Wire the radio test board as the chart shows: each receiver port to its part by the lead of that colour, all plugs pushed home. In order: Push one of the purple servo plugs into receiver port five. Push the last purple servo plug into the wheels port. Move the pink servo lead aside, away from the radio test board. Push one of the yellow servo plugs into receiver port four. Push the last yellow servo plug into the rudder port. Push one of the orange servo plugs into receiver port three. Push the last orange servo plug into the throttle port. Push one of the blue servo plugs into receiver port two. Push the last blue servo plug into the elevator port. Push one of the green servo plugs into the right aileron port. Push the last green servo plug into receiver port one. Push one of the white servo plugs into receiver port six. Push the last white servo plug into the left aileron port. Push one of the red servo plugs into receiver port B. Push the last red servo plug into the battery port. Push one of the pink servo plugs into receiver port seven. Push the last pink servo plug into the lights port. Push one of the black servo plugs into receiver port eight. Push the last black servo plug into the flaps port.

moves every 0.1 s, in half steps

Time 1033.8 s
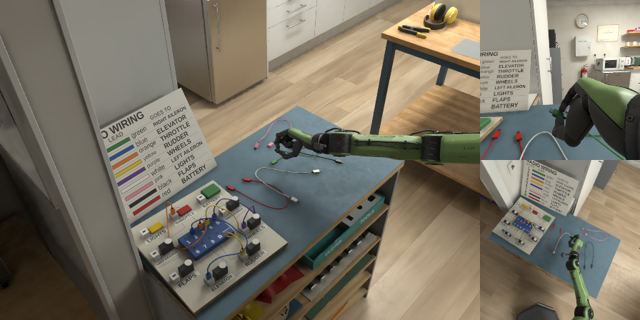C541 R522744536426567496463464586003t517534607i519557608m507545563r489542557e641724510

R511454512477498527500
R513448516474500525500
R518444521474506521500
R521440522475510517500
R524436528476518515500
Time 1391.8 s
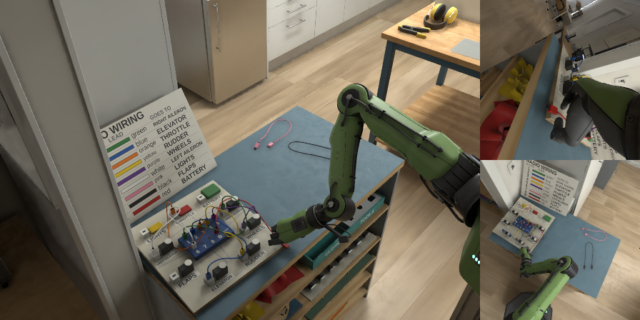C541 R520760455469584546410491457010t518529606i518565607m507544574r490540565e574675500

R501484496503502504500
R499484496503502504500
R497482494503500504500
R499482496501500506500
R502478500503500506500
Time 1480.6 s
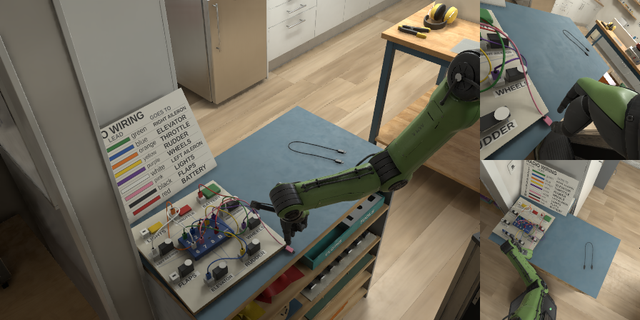C541 R526751450498598480539520590011t515529624i515565625m506543574r490540566e587697457

R498500498
hold
R500498498500498502500
R494480501498490511500t500505499i500496499m500500499
R489460504496480521500t500501500i500499500m500500501
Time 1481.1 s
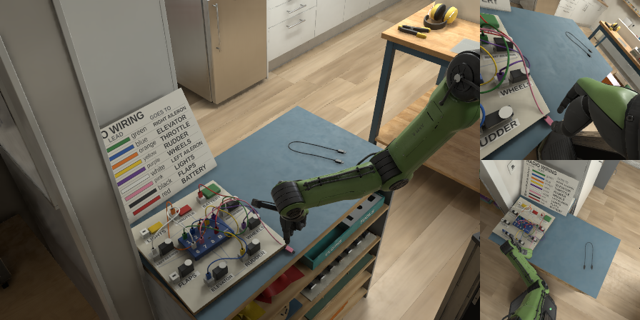C541 R525750449496598479536521591010t515529624i515564625m506543574r490540566e589697458

R486450503497474527500t500504499i500497499m500500499
R488448502497474527500t500507498i501494498m500500498r500500498
R492448500499472527500t500501500i500499500m500501500r500500501
R494448499499472527500t500503500i500497500m500500499r500500499
R497448496499472527500t501505499i501495499m500500497r500500497
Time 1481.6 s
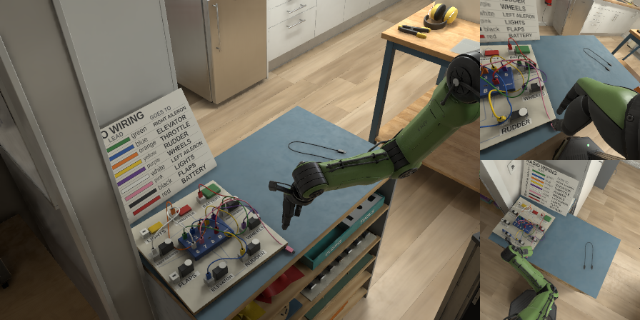C541 R521735450477594474504528596002t515535623i516560624m506544573r490540565e597697468

R498450498501472524500t500496501i500503501m500500501r500500501
R500454498503470524500r500500502
R500458498503470524500i499506502m500500502
R498462498503470526500m500500501
R498464498503470524500
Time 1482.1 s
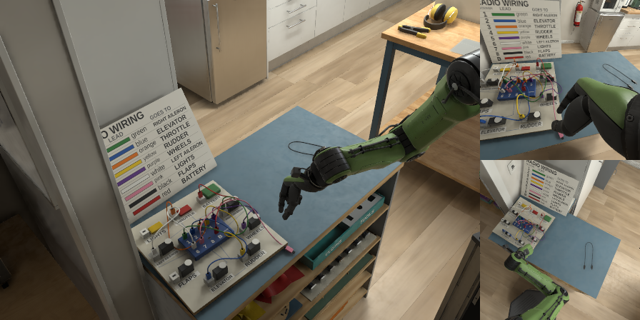C541 R520723449465588467473524593008t515530624i516563626m506544574r490540566e604693480

R498468498503470524500
R496472499504470522500
R496478499504468522500
R494482499504468520500
R494488499504466520500
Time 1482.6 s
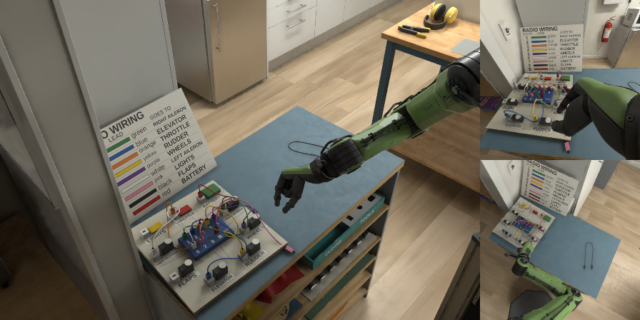C541 R519717449459582460445512582008t515530624i516563626m506544574r490540566e609684494

R493490497503466518500
R493494497503466516500
R493496497503464514500
R494500499505464513500
R494500501504464511500
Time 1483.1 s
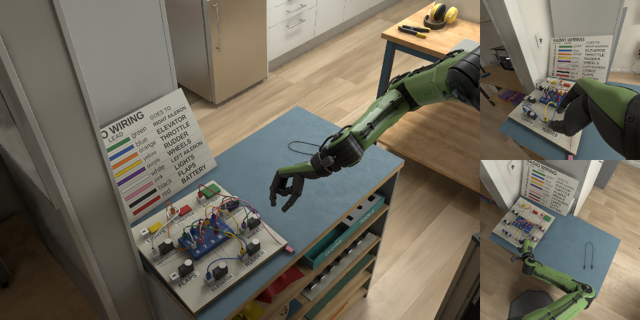C541 R517716448463578450421501561008t515530624i516563626m506544574r490540566e609671507

R494498501504464509500
R496498501503462507500
R496496501503462507500
R496496501505462505500
R496492499505462505500
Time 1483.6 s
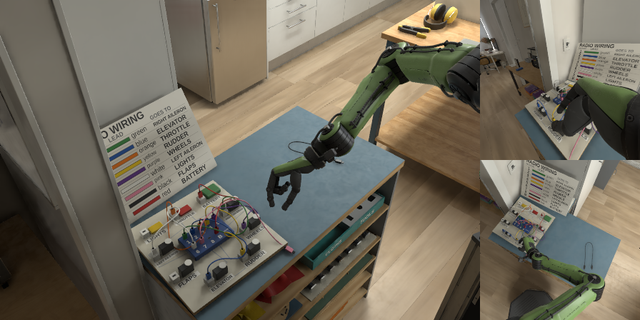C541 R517715448476579443405494531008t515530624i516563626m506544574r490540566e602654516

R496490499505462505500
R496488499507462505500
R496486499507464505500
R497484496507464503500
R497482496509462502500
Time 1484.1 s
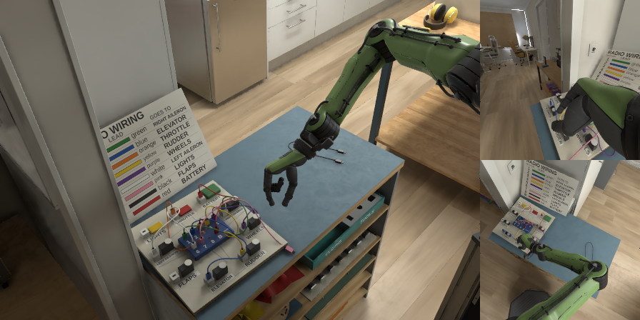C541 R517711447493581442401489498008t515530624i516563626m506544574r490540566e591639519

R497480496509462502500
R497480496509462502500
R497478494508462500500
R499478496510464500500
R499478496510464500500
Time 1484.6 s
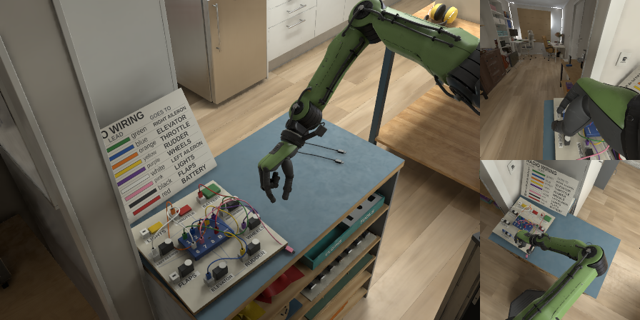C541 R517706447510586450407490464008t515530624i516563626m506544574r490540566e578623517

R500476498510462498500
R500476500509462496500
R500478500509462496500
R500478502509464494500
R503478504510464490500
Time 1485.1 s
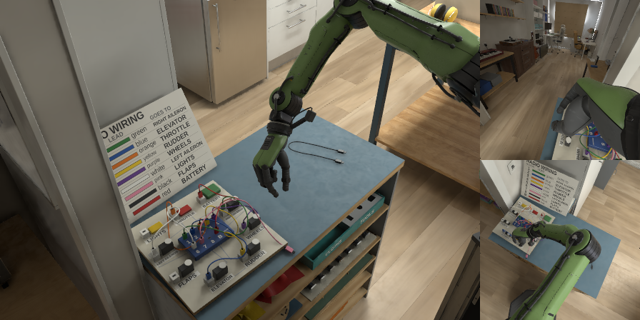C541 R517701448528589463424497435008t515530624i516563626m506544574r490540566e566610509

R503476507512466488500
R503476507512466488500
R503476507511466486500
R503476506509468484500
R500484502506480489500
